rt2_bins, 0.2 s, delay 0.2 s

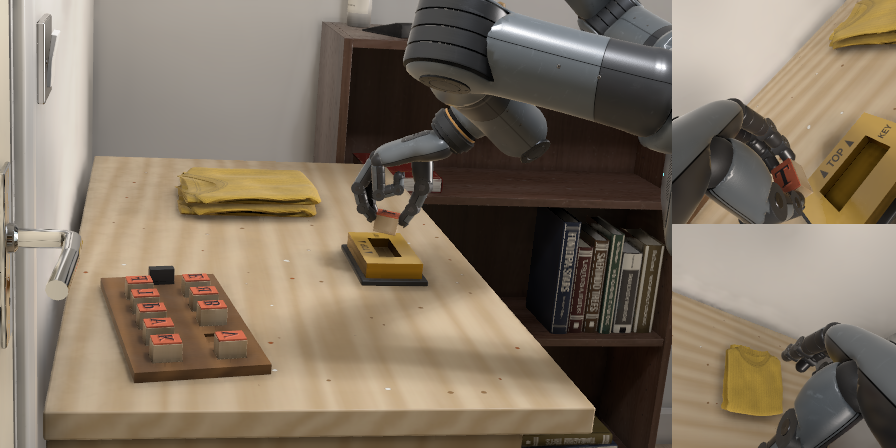R 542 -314 398, 0 0 -100, 100 0 0, 96, tips 17 -13 122, 29 106 123, 6 107 125, -18 107 121. L 487 -66 97, 13 0 -99, -99 -8 -13, 27, tips 16 -26 123, 26 -69 125, 6 -69 124, -14 -43 56. Camera 210 1409 500, 22 -94 -27, -97 -25 7

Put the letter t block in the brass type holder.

0 128 128 128 128 128 128 0 128 128 128 128 128 128 128 128 128 128 128 128 127 122 124 129 128 141 221 128 128 128 128 128 128 128 128 128 128 128 128
